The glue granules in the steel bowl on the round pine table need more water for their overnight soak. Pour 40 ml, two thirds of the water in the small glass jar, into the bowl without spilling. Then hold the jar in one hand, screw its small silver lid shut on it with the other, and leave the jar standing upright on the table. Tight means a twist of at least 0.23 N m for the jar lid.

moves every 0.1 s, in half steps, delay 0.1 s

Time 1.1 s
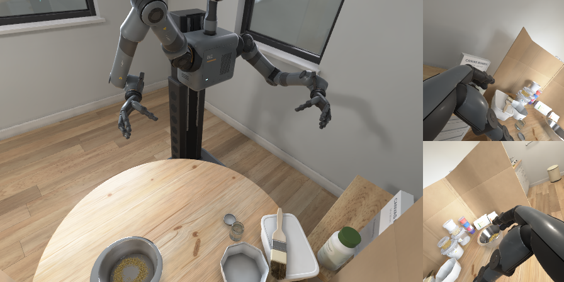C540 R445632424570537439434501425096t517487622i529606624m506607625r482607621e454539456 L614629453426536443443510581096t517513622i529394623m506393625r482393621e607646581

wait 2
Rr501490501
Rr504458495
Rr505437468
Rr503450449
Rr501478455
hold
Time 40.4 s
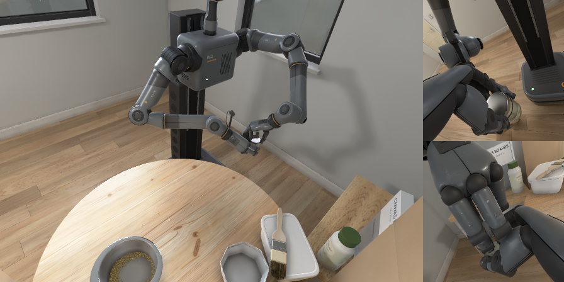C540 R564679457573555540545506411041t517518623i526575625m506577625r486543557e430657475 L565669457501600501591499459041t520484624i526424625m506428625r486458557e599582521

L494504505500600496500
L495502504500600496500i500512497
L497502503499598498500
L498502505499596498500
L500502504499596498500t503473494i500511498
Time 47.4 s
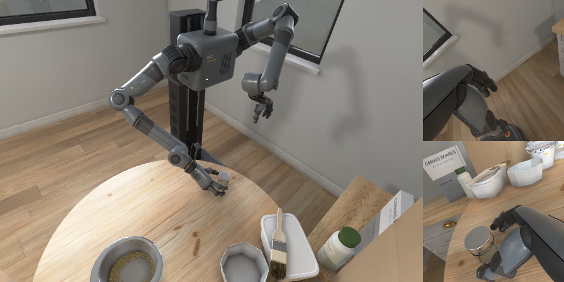C540 R525697416578556529531507405077t517502623i528591625m506600624r487540567e412637472 L570647471500600498426498433058t517491624i527416625m506416624r487460566e583554523

R452454482m500493500
R452446482
R455444483
R462446484m500499500
R471456489
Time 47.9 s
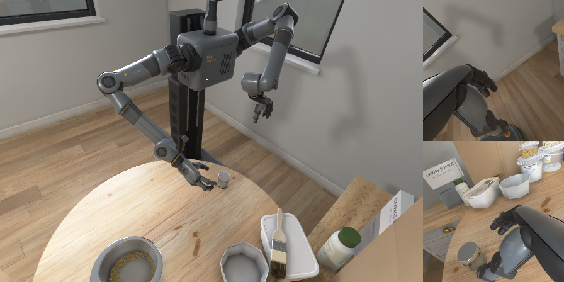C540 R512683411577556529531507405073t517502623i528591625m506592625r487540567e405619470 L570647471500600498426498433058t517491624i527416625m506416624r487460566e583554523

R481470493
R489484496
hold
hold
hold
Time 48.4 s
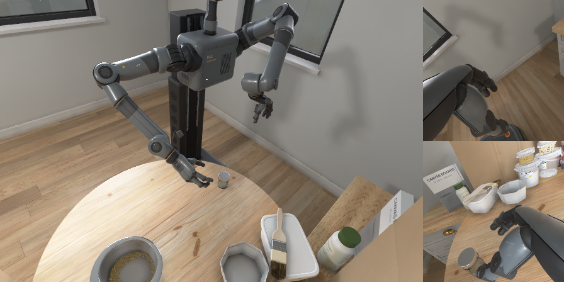C540 R508678410577556530531507405072t517502623i528591625m506592625r487540567e403609470 L570647471500600497426498433058t517491624i527416625m506416624r487460566e583554523

hold
hold
hold
hold
hold
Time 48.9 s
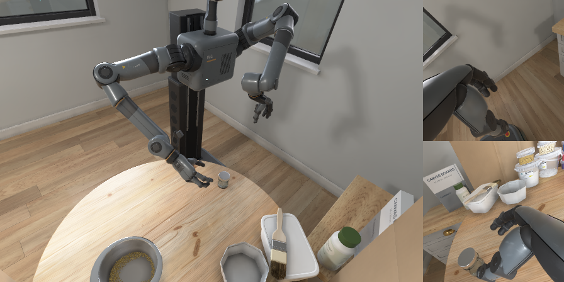C540 R508678410578556530531507405072t517502623i528591625m506592625r487540567e403609470 L570647471500600497426498433058t517491624i527416625m506416624r487460566e583554523

hold
hold
hold
hold
hold
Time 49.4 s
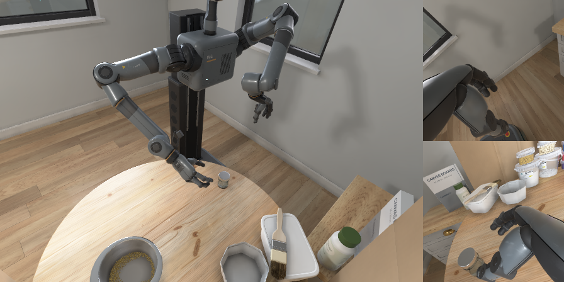C540 R508678410578556530531507405072t517502623i528591625m506592625r487540567e403609470 L570647471500600497426498433058t517491624i527416625m506416624r487460566e583554523

hold
hold
hold
hold
hold
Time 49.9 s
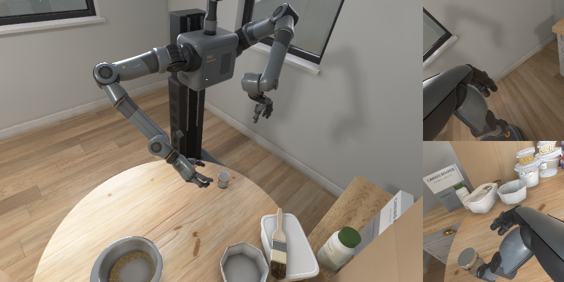C540 R508678410578556530531507405072t517502623i528591625m506592625r487540567e403609470 L570647471500600497426498433058t517491624i527416625m506416624r487460566e583554523

done
